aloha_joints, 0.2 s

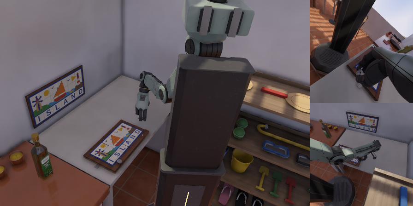R joints -22 25 55 20 -112 -145, 455 202 97, 0 -1 -100, -98 18 0, 17, tips 19 37 148, 31 73 150, 7 74 149, -14 52 67. Torso joints 835. Base. Camera -815 222 1145, 81 -5 -59, -1 -100 8
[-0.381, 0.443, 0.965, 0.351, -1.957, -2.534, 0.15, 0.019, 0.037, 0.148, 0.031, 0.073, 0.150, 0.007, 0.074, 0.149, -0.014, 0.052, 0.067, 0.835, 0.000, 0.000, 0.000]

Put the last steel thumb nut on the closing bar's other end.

[-0.380, 0.448, 0.954, 0.351, -1.953, -2.537, 0.01, 0.020, 0.048, 0.146, 0.030, 0.067, 0.147, 0.007, 0.069, 0.148, -0.014, 0.051, 0.067, 0.835, -0.046, 0.000, 0.000]
